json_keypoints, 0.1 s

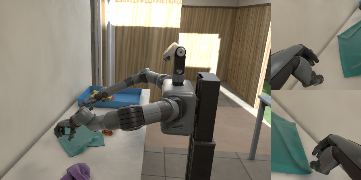R 712 -397 868, 27 9 -96, 91 30 28, 18, tips 17 30 123, 25 65 124, 6 65 124, -14 65 121. L 636 165 971, 22 -10 -97, -89 39 -24, 38, tips 17 -20 124, 26 -74 124, 6 -74 124, -15 -75 121. Base. Camera 153 1264 1605, 10 -95 -30, -99 -11 3
{"right": {"points": [680.0, -406.9, 983.6, 694.5, -402.2, 863.0, 729.3, -390.9, 873.7], "thumb": [16.9, 30.4, 123.0], "index": [25.1, 64.8, 124.3], "middle": [5.6, 65.2, 124.1], "ring": [-14.2, 65.1, 121.2]}, "left": {"points": [609.4, 176.9, 1087.2, 609.7, 176.6, 963.8, 661.5, 154.0, 977.7], "thumb": [16.8, -19.5, 123.6], "index": [26.0, -74.2, 124.4], "middle": [5.6, -74.3, 124.4], "ring": [-15.1, -74.5, 121.1]}, "base": [0.0, 0.0, 0.000]}

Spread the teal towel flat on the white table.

{"right": {"points": [680.1, -406.9, 983.5, 692.0, -403.0, 862.2, 731.9, -390.0, 874.4], "thumb": [17.0, 27.4, 123.0], "index": [25.1, 66.8, 124.3], "middle": [5.6, 66.2, 124.1], "ring": [-14.5, 66.0, 121.2]}, "left": {"points": [609.4, 176.8, 1087.2, 609.7, 176.5, 963.8, 661.4, 154.0, 977.6], "thumb": [16.7, -19.3, 123.6], "index": [26.1, -74.4, 124.4], "ring": [-15.1, -74.4, 121.1]}}
